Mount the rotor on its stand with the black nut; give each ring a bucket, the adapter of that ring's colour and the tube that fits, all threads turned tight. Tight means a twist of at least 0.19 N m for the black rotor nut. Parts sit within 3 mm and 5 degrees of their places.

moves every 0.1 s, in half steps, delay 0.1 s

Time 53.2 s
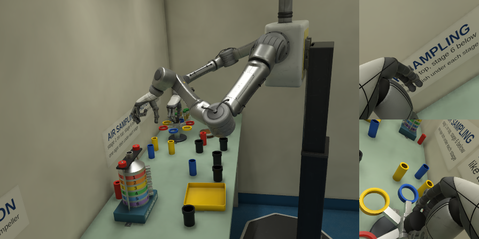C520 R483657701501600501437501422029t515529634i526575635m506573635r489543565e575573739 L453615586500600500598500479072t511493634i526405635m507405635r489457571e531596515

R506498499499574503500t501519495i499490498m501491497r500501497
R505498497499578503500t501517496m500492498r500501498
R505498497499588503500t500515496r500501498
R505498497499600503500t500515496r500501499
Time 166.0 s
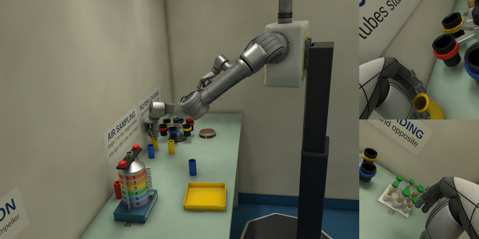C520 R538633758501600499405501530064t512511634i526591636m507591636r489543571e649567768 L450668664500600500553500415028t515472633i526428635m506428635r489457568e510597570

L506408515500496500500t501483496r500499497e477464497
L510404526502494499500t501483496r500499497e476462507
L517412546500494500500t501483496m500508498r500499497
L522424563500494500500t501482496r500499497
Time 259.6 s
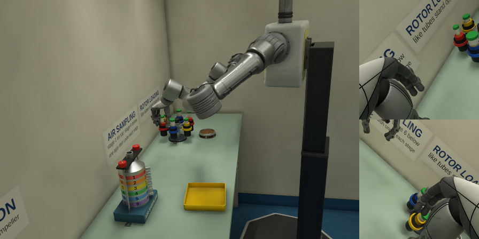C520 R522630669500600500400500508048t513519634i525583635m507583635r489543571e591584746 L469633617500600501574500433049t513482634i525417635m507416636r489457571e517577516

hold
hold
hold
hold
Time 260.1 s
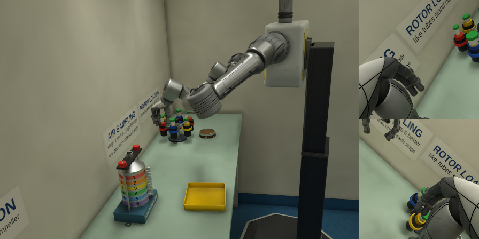C520 R522630669500600500400500508048t513519634i525583635m507583635r489543571e591584746 L469633617500600501574500433049t513482634i525417635m507416636r489457571e517577516

done
